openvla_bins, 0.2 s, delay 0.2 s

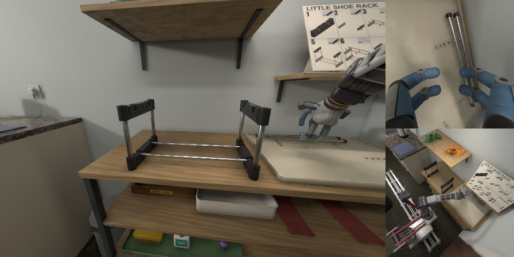R 471 11 539, 9 58 81, 36 -77 52, 32, tips 18 -24 131, 18 24 131, -18 24 130, -18 -25 131. Base. Head 7 18. Camera 271, 0 -95 -31

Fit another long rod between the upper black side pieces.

145 134 153 124 119 117 66 128 128 128 128 128 128 128 128 128 128 128 128 128 128 128 128 128
